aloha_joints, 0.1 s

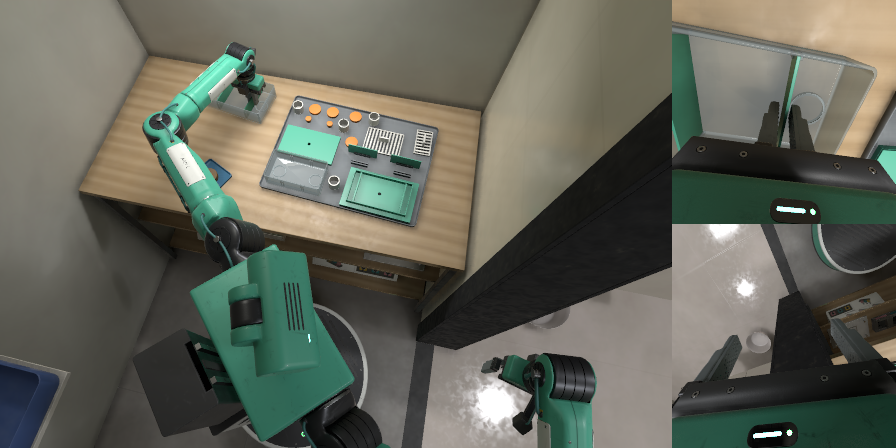R joints 139 67 -115 120 -64 99 -161, 434 -334 1092, 0 0 -100, -53 85 0, 110. L joints 116 97 -123 67 -90 82 8, 357 846 830, 0 0 -100, 60 -80 0, 13. Torso joints 551. Base. Camera 111 -166 2014, 19 34 -92, 85 -52 -1
[2.025, 1.696, -2.141, 1.172, -1.577, 1.438, 0.137, 0.12, 2.418, 1.161, -2.006, 2.102, -1.117, 1.719, -2.802, 1.00, 0.551, 0.000, 0.000, 0.000]

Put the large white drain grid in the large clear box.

[2.033, 1.704, -2.081, 1.182, -1.607, 1.499, 0.140, 0.12, 2.418, 1.162, -2.006, 2.102, -1.117, 1.719, -2.802, 1.00, 0.551, 0.000, 0.000, 0.000]
